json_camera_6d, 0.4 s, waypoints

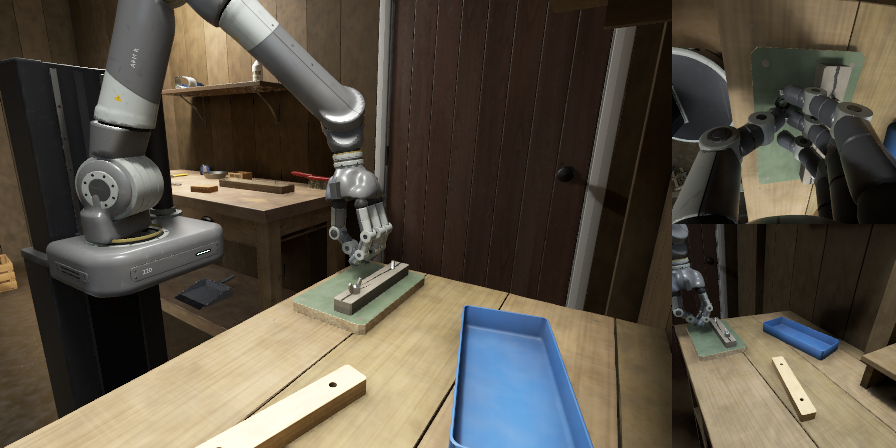R 50 59 758, 14 98 15, 80 -2 -60, 0, tips 0 -10 175, 30 7 177, 0 12 179, -30 3 176. Camera 310, 1 -97 -25
{"arm": {"position": [0.050, 0.059, 0.758], "rotation": [0.581, -0.199, 0.789, 0.803, -0.023, -0.596], "gripper": 0.000, "thumb": [0.000, -0.010, 0.175], "index": [0.030, 0.007, 0.177], "middle": [0.000, 0.012, 0.179], "ring": [-0.030, 0.003, 0.176]}}

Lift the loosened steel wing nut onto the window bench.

{"arm": {"position": [0.049, 0.079, 0.764], "rotation": [0.577, -0.200, 0.792, 0.805, -0.025, -0.593], "gripper": 0.000, "thumb": [0.000, -0.001, 0.170], "index": [0.030, 0.004, 0.176], "middle": [0.000, -0.001, 0.173], "ring": [-0.030, 0.003, 0.176]}}
